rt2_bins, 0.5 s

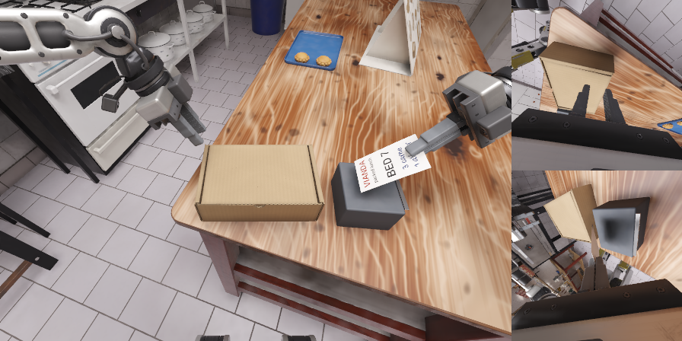R 392 -271 179, -20 70 -68, -6 -70 -71, 0. L 476 118 140, -1 -43 -90, 100 -1 0, 26. Base. Head 0 52. Camera 116 0 473, 62 0 -78, 0 -100 0

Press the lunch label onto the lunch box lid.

0 135 133 129 128 128 93 254 128 128 128 128 128 128 194 128 128 128 128 128
